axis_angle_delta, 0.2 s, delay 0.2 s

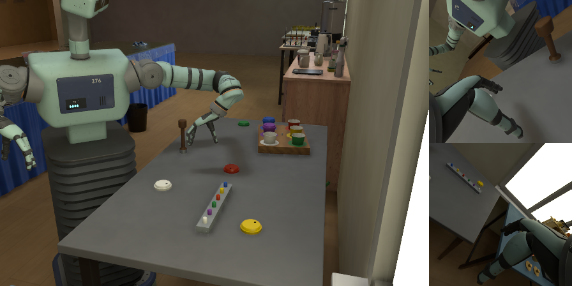R 511 -237 214, 0 0 -100, 82 57 0, 81, tips 13 -10 103, 18 89 104, 3 90 105. L 339 341 110, 0 1 -100, 32 95 1, 78, tips 13 7 104, 20 -82 107, 5 -86 105. Base. Camera 1475 -204 575, -83 43 -35, 46 89 0

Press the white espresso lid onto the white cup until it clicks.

right position: 0.0 0.0 0.0; rotation: 0.93 -0.22 0.28 0.1; thumb: 0.0 0.0 0.0; index: 0.0 0.0 0.0; middle: 0.0 0.0 0.0
left position: 3.4 -9.4 -0.2; rotation: -0.02 -0.01 -1.00 22.2; gripper: 7.9; thumb: -0.1 0.1 0.0; index: 0.0 -0.3 -0.1; middle: 0.0 -0.1 0.0
base: 0.0 0.0 0.0
